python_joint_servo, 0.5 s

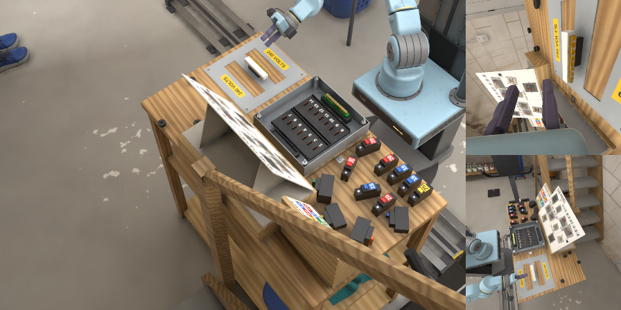R joints 118 56 83 134 -5 -10 -147, 408 -311 114, 92 0 -39, -39 -6 -92, 37. Torso joints 452. Base. Camera 1255 812 1613, -27 -47 -84, -81 59 -6
arm.servo_j([2.058, 0.975, 1.442, 2.337, -0.095, -0.182, -2.571])
arm.gripper.move(0.037)
torso.move(0.452)
base.move(0.000, 0.000, 0.000)

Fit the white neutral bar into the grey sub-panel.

arm.servo_j([2.034, 1.087, 1.404, 2.355, -0.125, -0.264, -2.571])
